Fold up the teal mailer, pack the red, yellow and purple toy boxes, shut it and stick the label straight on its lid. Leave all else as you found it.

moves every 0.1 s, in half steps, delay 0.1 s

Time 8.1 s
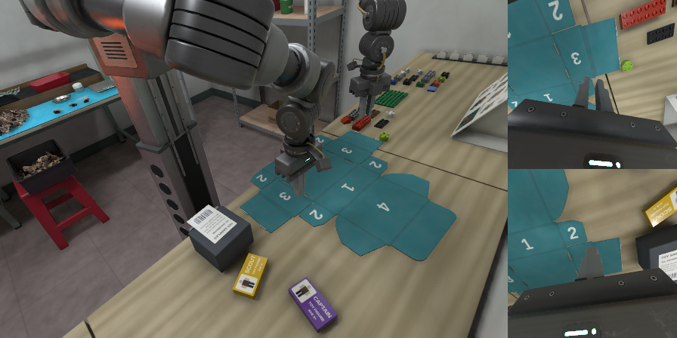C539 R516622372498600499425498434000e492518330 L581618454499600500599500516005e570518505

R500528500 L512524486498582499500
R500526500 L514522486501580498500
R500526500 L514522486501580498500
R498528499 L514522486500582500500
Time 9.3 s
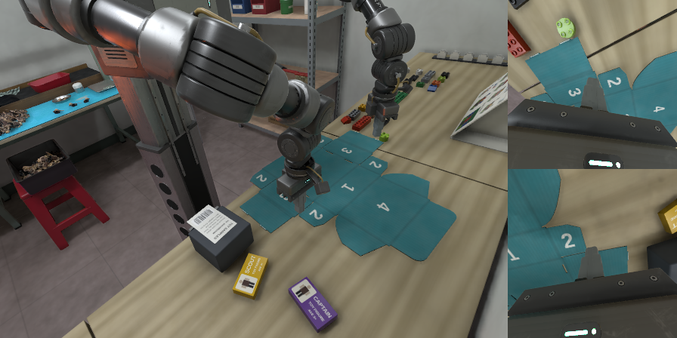C539 R516638372498600499425498434000e491530334 L589634445500600501505501400000e568523486

R500516500 L512528486501580498500e489526469
R497514501 L512528486501580498500e487532475
R500510500 L512524486500574500500e487530473
R501508498 L511520489500562500500e490526478
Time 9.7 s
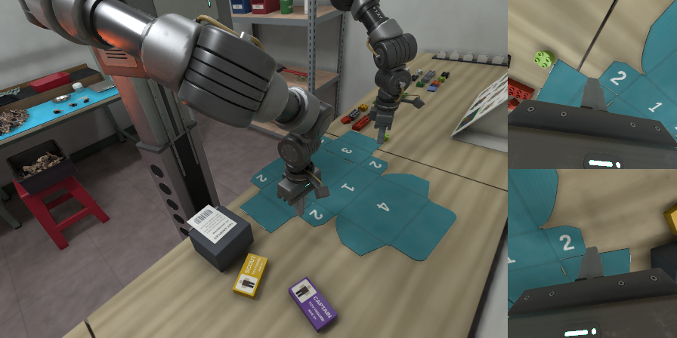C539 R516641373498600499425498434000e491532335 L592639442501600501452502412000e566528480

R500508500 L508514490501546498500e492518484
L504510495501528498500
hold
R500500500
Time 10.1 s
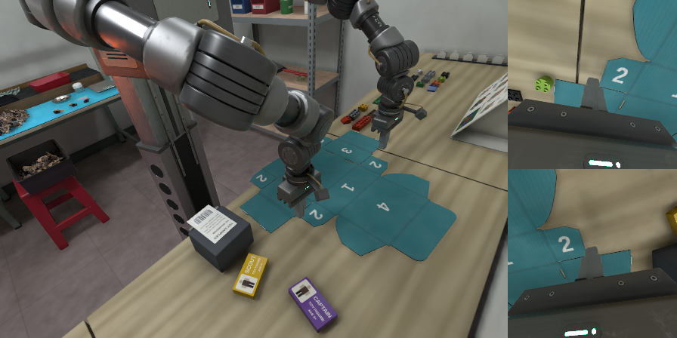C539 R516643372499600499425498434000e491533335 L594643440501600501426502433000e564532476

L500498500500500500500
hold
R500502500 L501500498
R500512500 L499512497
R499526497503500499500 L498526495
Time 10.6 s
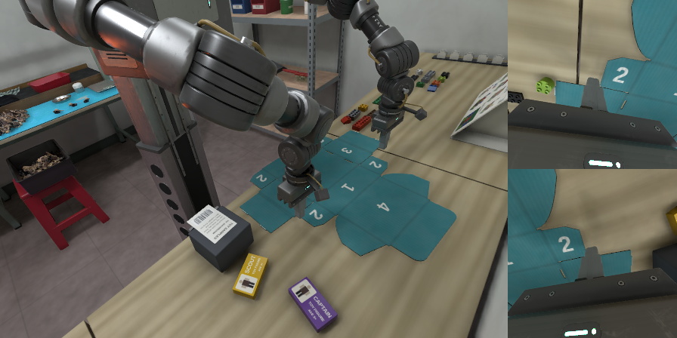C539 R516643372499600499425498434000e491533335 L594643440502600501425502434000e564532476

R501532498 L498534495
R501532498 L498532495
R502530501 L497530497
R501528503 L497528497e481534488
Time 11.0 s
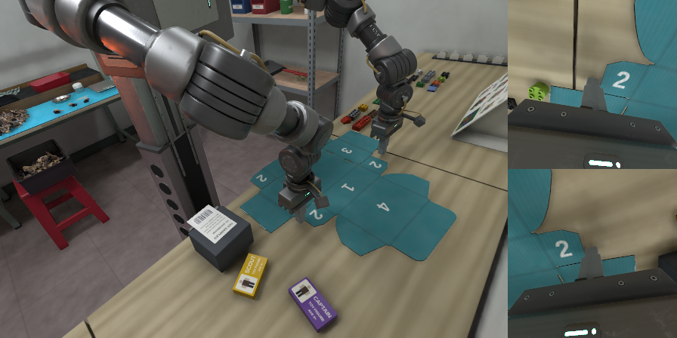C539 R517648372499600500425499434000e490537336 L594648439501600501425502434000e561537473

R506516507 L493516495e487526495
R509506510 L490506494e494512498
R512506512 L489506491499500502500e499502497
R515504515 L491504490e501498498
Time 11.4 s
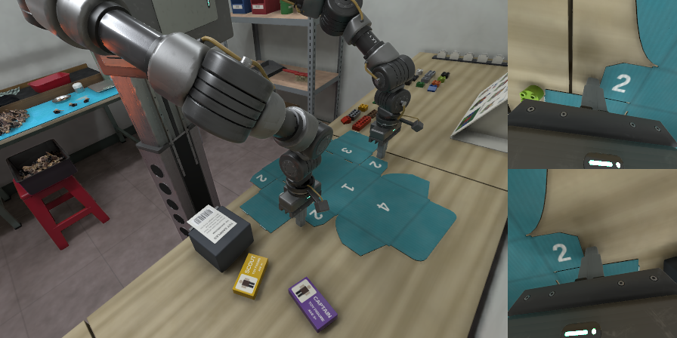C539 R517651372499600499425498434000e490539338 L593651439502600502425503434000e558541471

R514500512 L493500491e502496501
R510496508 L494494493
R507484505 L494484493
R507472505 L492472492
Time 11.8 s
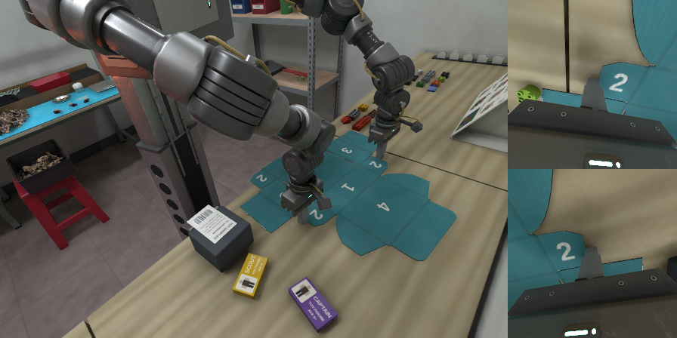C539 R518651374498600499425498434000e491539339 L592651438501600502425502434000e559540472

R511462509 L487462490
R514456512e513466499 L484458487
R518456518 L482458482
R520462519 L480464481
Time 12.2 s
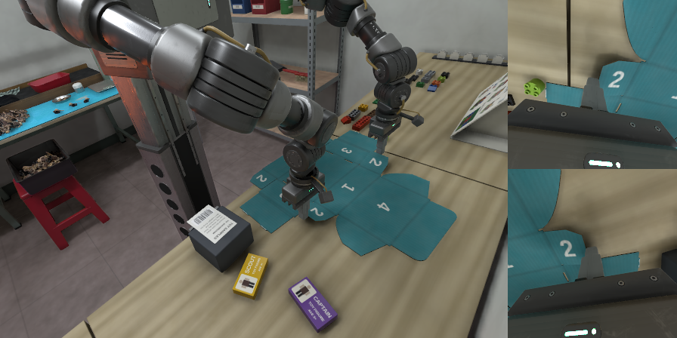C539 R519645374498600499425498434000e492535338 L591644437502600502425503434000e562535474

R504488506 L495488496
R486518488 L514520512
R476548479 L524548521
R482560482 L520560515
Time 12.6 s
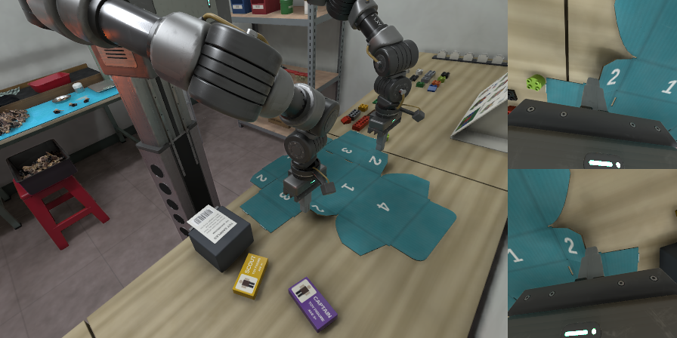C539 R519642375499600499425499434000e493533338 L590642437501600501425502434000e563533475

R495546496503500497500 L505546504497500503500
R508522508508500490500 L492522492492500508500
R514496512514500482500 L487496490484500517500
R512482514522500474500 L485480489477500525500
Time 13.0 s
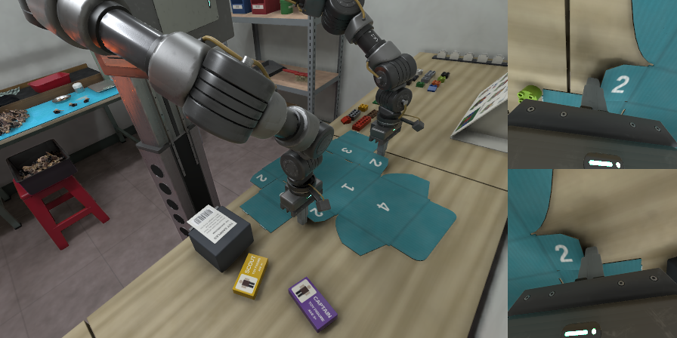C539 R518651374501600502425502434000e489539337 L592651438498600499425498434000e559541472

R517472516524500473500 L482472486476500527500
R520470519522500474500 L478470480479500524500
R529468525513500484500 L470472472487502516500
R538470533 L463472465
